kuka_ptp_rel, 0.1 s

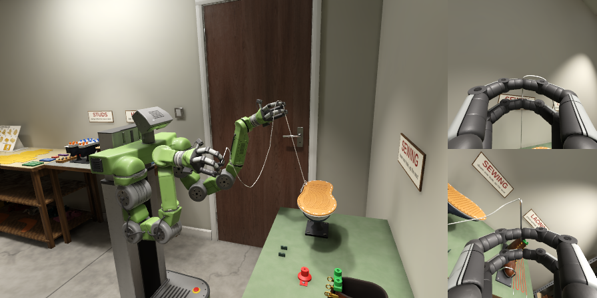R joints 6 0 92 90 37 -112 77, 524 -240 1174, 100 -9 0, -6 -65 75, 0, tips 18 -7 130, 18 5 131, -18 6 129, -18 -6 129. L joints 10 32 71 64 49 -63 110, 646 191 1317, 87 -28 41, -37 -91 17, 0, tips 18 5 132, 18 -5 132, -18 -5 132, -18 5 132. Torso joints 410. Base. Camera 890 -1037 1444, -40 89 -24, 92 40 -5

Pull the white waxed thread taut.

R: PTP_REL {A1 -5.59, A2 -1.14, A3 -2.49, A4 1.50, A5 -5.66, A6 2.87, A7 3.08}
R: GRIP(0.5)
L: PTP_REL {A1 1.27, A2 3.35, A3 0.42, A4 -2.49, A5 1.38, A6 -1.46, A7 1.09}
